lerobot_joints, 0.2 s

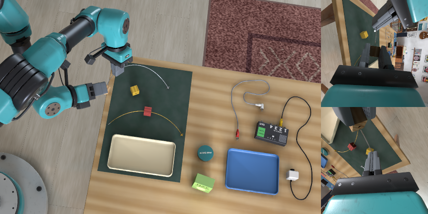R joints -30 74 60 -32 78 23, 709 72 846, -11 -38 -92, -43 85 -30, 0. L joints -13 55 127 -154 72 40, 629 25 859, 91 9 -40, 40 -45 80, 24. Camera 515 -551 2142, 20 32 -93, 92 -39 6
{"right_j1.pos": -29.6, "right_j2.pos": 74.0, "right_j3.pos": 59.9, "right_j4.pos": -32.5, "right_j5.pos": 78.3, "right_j6.pos": 22.6, "right_grip.pos": 0, "left_j1.pos": -12.9, "left_j2.pos": 55.0, "left_j3.pos": 127.3, "left_j4.pos": -153.5, "left_j5.pos": 71.8, "left_j6.pos": 40.5, "left_grip.pos": 26}

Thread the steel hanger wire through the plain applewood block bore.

{"right_j1.pos": -29.7, "right_j2.pos": 72.4, "right_j3.pos": 63.9, "right_j4.pos": -33.7, "right_j5.pos": 75.7, "right_j6.pos": 22.5, "right_grip.pos": 1, "left_j1.pos": -12.9, "left_j2.pos": 55.0, "left_j3.pos": 127.3, "left_j4.pos": -153.6, "left_j5.pos": 71.8, "left_j6.pos": 40.5, "left_grip.pos": 0}
